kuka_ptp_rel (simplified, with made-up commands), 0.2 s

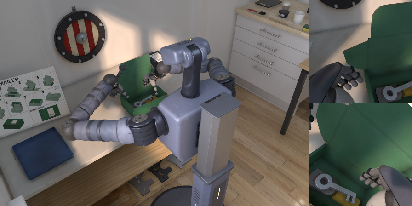R joints 70 40 -72 121 43 -92 73, 514 -116 131, 1 0 -100, 100 -1 1, 90, tips 15 -6 124, 21 99 125, 4 99 125, -13 100 122, -28 100 105. L joints 73 42 -70 113 61 -72 87, 533 62 164, -12 -50 -86, -97 -11 20, 59, tips 15 -10 125, 21 -84 125, 4 -84 125, -13 -84 121, -27 -85 109. Torso joints 629. Base. Camera -621 634 1143, 64 -43 -64, -58 -81 -3

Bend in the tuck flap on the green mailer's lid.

R: PTP_REL {A1 0.39, A2 -6.52, A3 -1.03, A4 -7.04, A5 -2.24, A6 -0.68, A7 1.08}
L: PTP_REL {A1 -3.80, A2 5.86, A3 5.46, A4 -3.82, A5 10.20, A6 5.72, A7 0.08}
L: GRIP(59.6)
